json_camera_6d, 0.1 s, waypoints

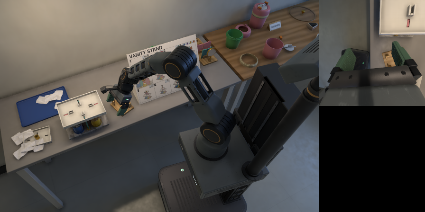R -218 1 1291, -45 74 50, -57 -67 48, 94. Base. Camera 1219, 1 -59 -81
{"arm": {"position": [-0.218, 0.001, 1.291], "rotation": [-0.686, 0.075, -0.724, -0.574, -0.666, 0.475], "gripper": 0.094}, "base": [0.000, 0.000, 0.000]}

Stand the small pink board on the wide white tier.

{"arm": {"position": [-0.219, 0.000, 1.291], "rotation": [-0.686, 0.074, -0.724, -0.574, -0.666, 0.476], "gripper": 0.093}, "base": [-0.026, -0.001, 0.059]}
